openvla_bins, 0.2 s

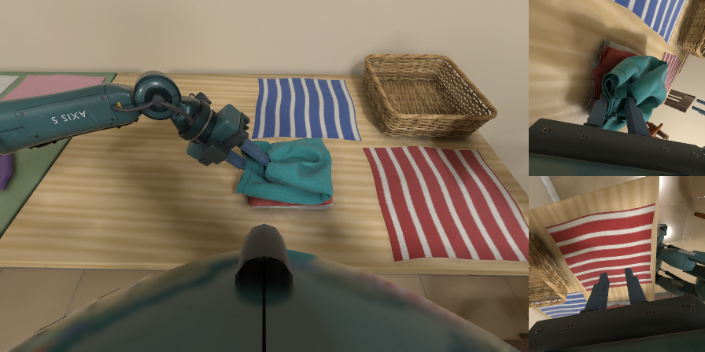R 430 -21 369, -26 55 79, -1 82 -57, 28. L -16 -25 485, 68 45 58, 73 -40 -55, 29. Base. Head 0 52. Camera 428, 0 -62 -79

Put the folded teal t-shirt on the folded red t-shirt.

128 128 128 128 128 128 64 117 127 128 128 128 128 69 128 128 128 128 128
